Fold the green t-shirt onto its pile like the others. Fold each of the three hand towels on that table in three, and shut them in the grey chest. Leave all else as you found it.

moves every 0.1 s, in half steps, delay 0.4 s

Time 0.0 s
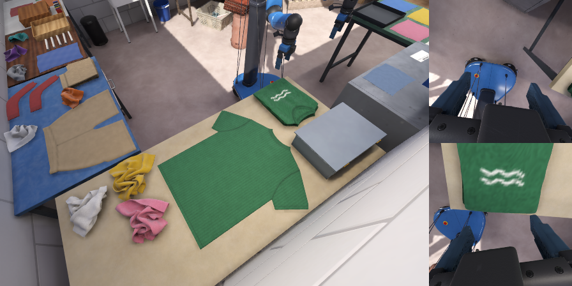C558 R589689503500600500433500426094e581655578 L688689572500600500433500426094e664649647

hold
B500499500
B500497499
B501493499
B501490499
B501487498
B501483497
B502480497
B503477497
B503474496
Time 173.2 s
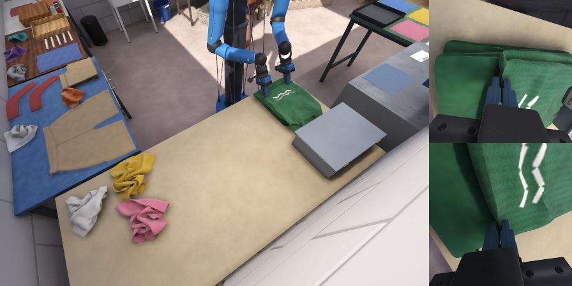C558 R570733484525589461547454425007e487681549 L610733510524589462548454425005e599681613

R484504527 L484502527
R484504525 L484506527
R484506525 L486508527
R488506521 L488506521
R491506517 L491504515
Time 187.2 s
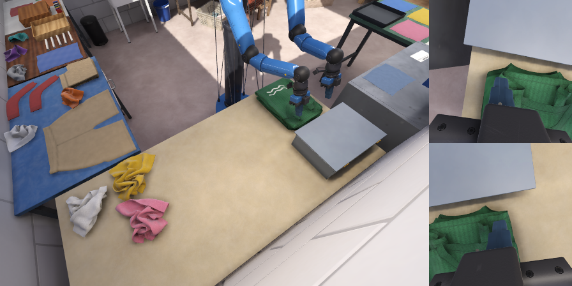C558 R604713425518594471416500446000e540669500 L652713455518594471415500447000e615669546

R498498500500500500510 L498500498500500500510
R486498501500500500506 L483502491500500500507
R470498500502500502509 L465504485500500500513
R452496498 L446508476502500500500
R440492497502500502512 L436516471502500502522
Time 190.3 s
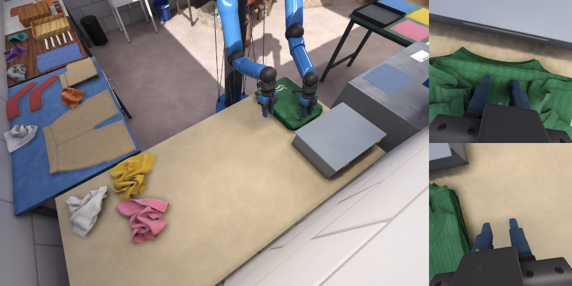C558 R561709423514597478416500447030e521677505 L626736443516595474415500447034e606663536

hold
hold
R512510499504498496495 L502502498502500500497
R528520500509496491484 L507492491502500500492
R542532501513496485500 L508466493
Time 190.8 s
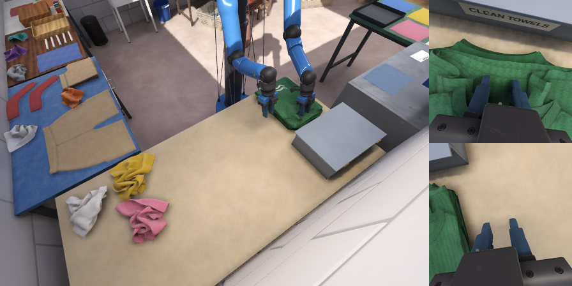C558 R561709423514597478416500447030e521677505 L624736445517595473415500447034e605665539

R550540502517494481477 L504440502500500502490
R553546506518494479500 L503440508
R551544510518494479482 L505456512498500502497
R547546512515496485500 L513478519499502508500
R545548513509496489500 L524492526497504512495
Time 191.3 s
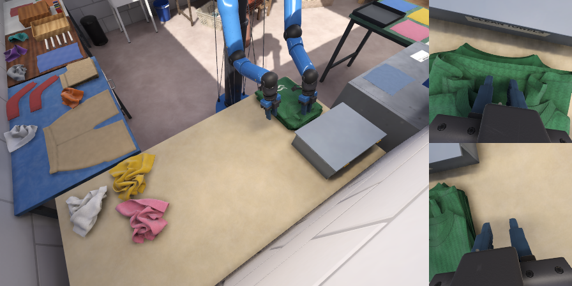C558 R568714423522596486418511445025e522676503 L625731444516595474415500447023e605665538

R543552515 L539500535497504514500
R541554513 L551502544497502514496
R533556514 L560502550497502514500
R521556512 L562502553497504512497
R511550509 L562502553497504512500
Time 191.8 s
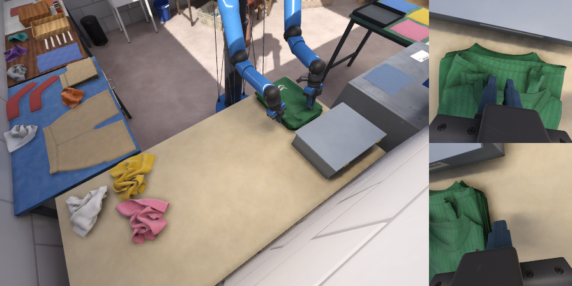C558 R583729426536593501423530444000e526673498 L631723451508596472415492449015e609669545

R504536504 L558502550497504514500
R502518502 L551502544497504514500
L545504537497504512493
L530506526497502512500
L517512517499502510500
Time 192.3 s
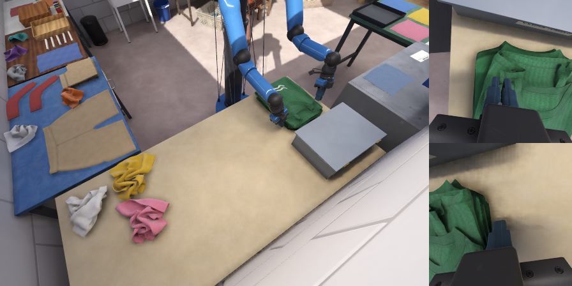C558 R588742429536593500423530444000e529672497 L646724464496595469415480451006e615673554

L511534509
L506558504
L500568502
L500562500
L498550498
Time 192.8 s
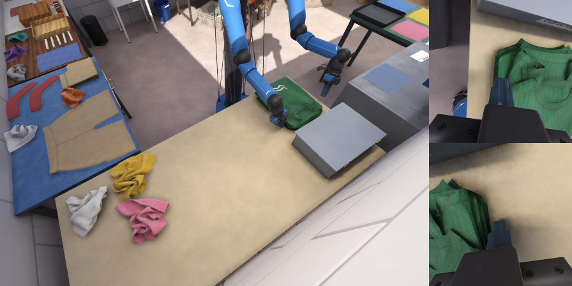C558 R589744429536593500423530444000e529671497 L655728471484593467416470455000e621673558

L498534498
L498516498
hold
hold
L498500502
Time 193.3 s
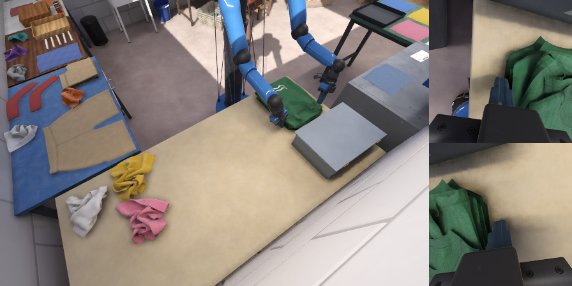C558 R589744429536593500423530444000e529671497 L655743471484593467416470455000e622672556

hold
R504500504 L496500498
R508500505 L494498496
R511500507 L494498494
R511498507 L492500495
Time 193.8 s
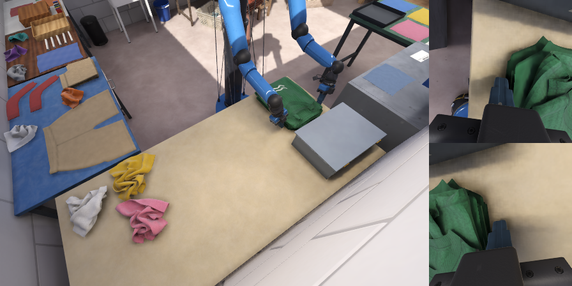C558 R589744429536593500423530444000e529671497 L655744471485593467416470454000e622672556

hold
hold
R502500502
hold
hold
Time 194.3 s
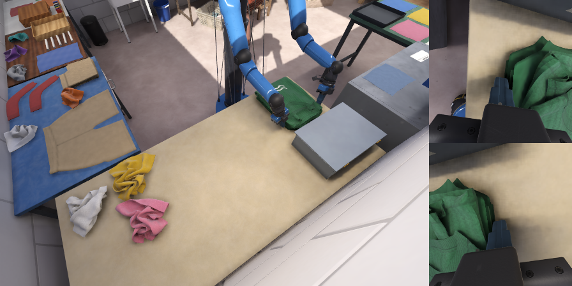C558 R591744430536593500423530444000e530671497 L654744470485593467416471454000e621672556

R498500506 L492500503
R495500510 L491500509
R491500517 L487500515
R488500521 L485500519
R488500523 L484500521
R488500523 L484500521
R488500523 L484500521
R488500523 L485500519
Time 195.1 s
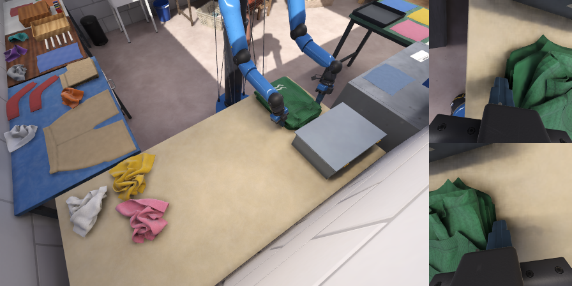C558 R589744432536593500423530444000e528674501 L652744472485593467416470454000e619674559

R489500519 L487500517
R491500515 L489500513
L493500509
hold
hold
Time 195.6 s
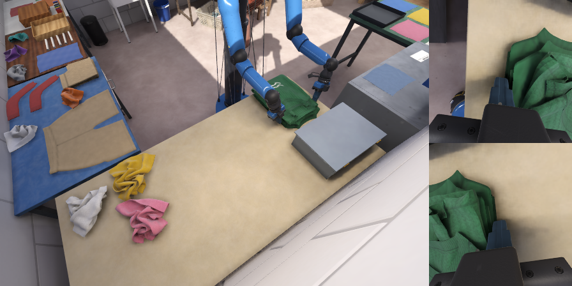C558 R586744438536593500423530444000e524677507 L649744478485593467416470454000e616677565

hold
R492496495 L508496505
R483488489500500500510 L517488511500500500510
R485464491500500500509 L515464509498500500509
R492444497500500500512 L506442506500498500512
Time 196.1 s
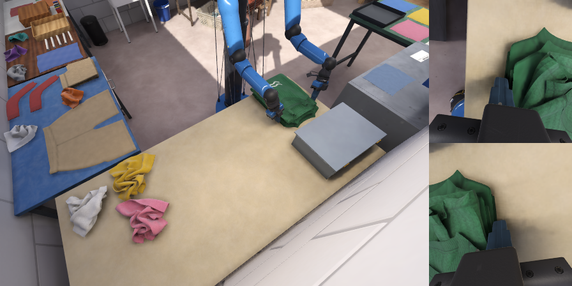C558 R585744439536593500423530444000e524677507 L648744479485593467416470454000e615678566

R496444498498494502500 L504444504504492500500
R498458500498486504508 L502460502506486500514
R500470502497478508500 L498472498508478499500
R500478504497474510503 L496478496510472501503
R500482506497472510500 L494482494512470501500
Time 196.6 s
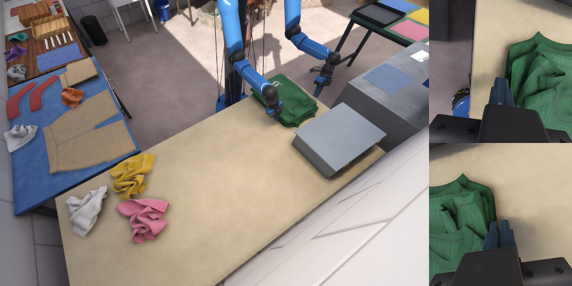C558 R582734438536593500424529442010e522677508 L650734481486593467417471452009e615678567

R500482506495472510503 L490482495512468499503
R503484508495472510500 L486484495512470499500
R503486510495470510503 L486484495510470499503
R503488510495470510500 L485486493510470499500
R503488510497472510500 L485490491512468499500
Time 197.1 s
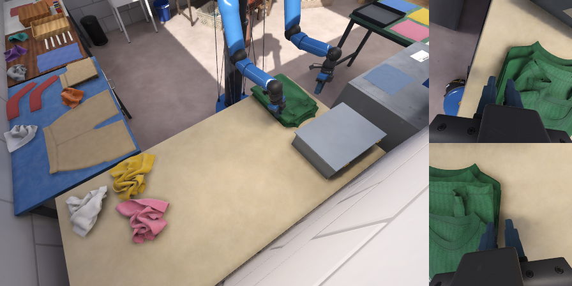C558 R582727439527596504438521424020e525676505 L649728480494596474433476430020e614678565

R503490510497472510500 L483492491512468499500
R503494510495472510505 L483492493512470499505
R503494508495472510500 L483492493512470499500
R505494508495472510503 L485496493510470501503
R506496506495472508500 L488498495510470501500
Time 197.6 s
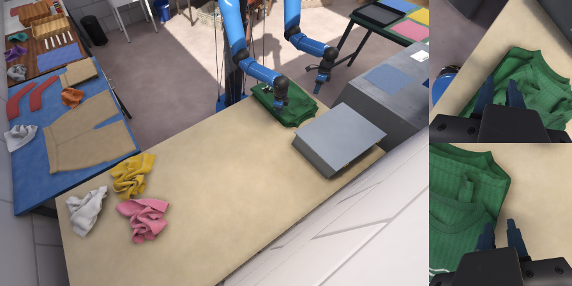C558 R583724441516599506460512409023e529675504 L645724478501599483457485411023e612676561

R504500506496470506500 L490498497508468501500
R506500506498468504500 L490500497504468502500
R506500506496468502503 L490500495502468502503
R506500506496468502500 L490500495502468502500
R506500506498468502500 L492500495502468504500
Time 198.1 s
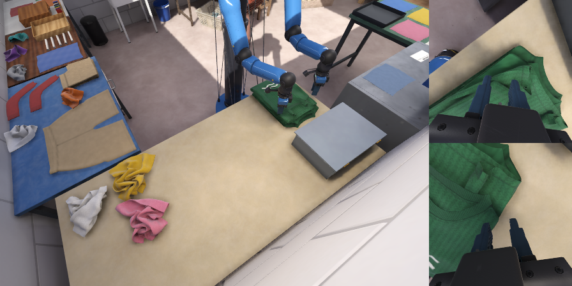C558 R584723443506600504486505401031e532674504 L641723476504600494485495401031e612674555

R506500506498468502500 L492502497502468504500
R506502506496468502503 L492502497502468502503
R506504504496466502500 L492502495502466502500
R508504505498466502500 L492504495500466504500
R508506505498468500500 L492506497500468504500
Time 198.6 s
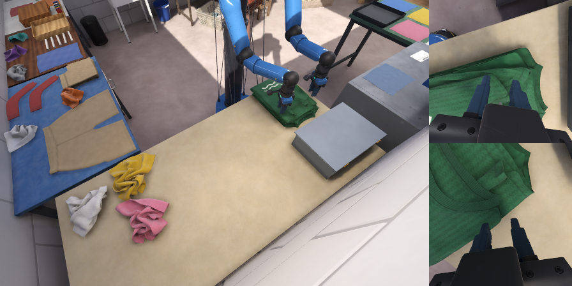C558 R586724445503600503516503401034e534673504 L639724475503600497516497401034e612673552

R506506506496470500503 L494506496502470502503
R504506504498474502500 L494506498502474502500
R504504504498482502500 L496504498500482502500
hold
R500500502500498500500 L500500500500498500500
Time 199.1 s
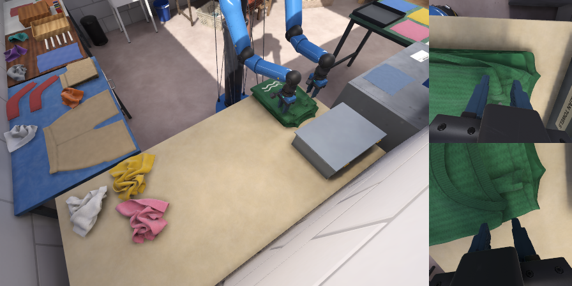C558 R588725446501600501546500411040e535673505 L637725474501600500546499411040e612672550

R500500500
hold
hold
R498504500 L498502504
R494508498500500500497 L499508508500500500497
R490514499 L501514510
